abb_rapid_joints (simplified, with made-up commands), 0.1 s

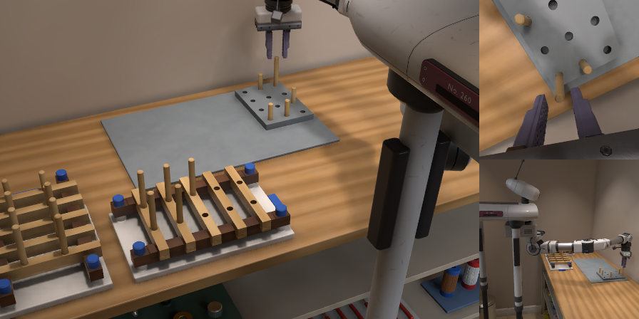R joints 28 95 -88 48 -88 95 -144, 922 -44 118, 0 -1 -100, 26 96 -1, 29. Torso joints 654. Base. Camera -469 652 855, 76 -32 -57, -39 -92 0
MoveAbsJ [27.5,95.1,-87.8,47.7,-88.0,95.1,-144.3], v10, fine, tool0;
g_MoveTo 28.8;
Set_torso [653.9];
Set_base [0.0,0.0,0.0];

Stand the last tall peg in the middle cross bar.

MoveAbsJ [28.1,92.8,-88.9,49.0,-88.9,92.7,-143.7], v200, fine, tool0;
Set_base [0.0,0.1,0.0];
